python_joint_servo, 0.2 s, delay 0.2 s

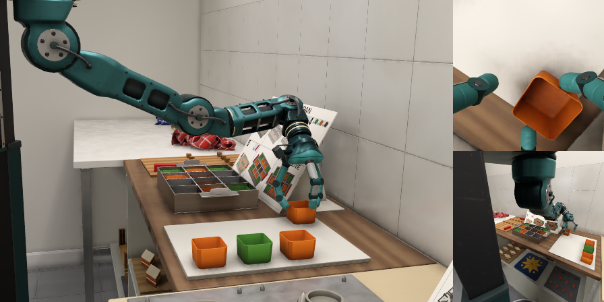R joints -34 58 40 -56 -102 -91, 605 206 63, 11 -24 -97, -41 88 -26, 73, tips 0 -44 152, 39 23 153, -39 22 153. Torso joints 644. Base. Camera 608 -1002 424, -16 97 -20, 99 16 2
arm.servo_j([-0.601, 1.007, 0.702, -0.976, -1.786, -1.593])
arm.gripper.move(0.073)
arm.move_thumb(0.000, -0.044, 0.152)
arm.move_index(0.039, 0.023, 0.153)
arm.move_middle(-0.039, 0.022, 0.153)
torso.move(0.644)
base.move(0.000, 0.000, 0.000)

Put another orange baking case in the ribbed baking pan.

arm.servo_j([-0.601, 1.010, 0.749, -0.985, -1.814, -1.635])
arm.gripper.move(0.066)
arm.move_thumb(0.000, -0.042, 0.152)
arm.move_index(0.036, 0.021, 0.152)
arm.move_middle(-0.036, 0.021, 0.152)
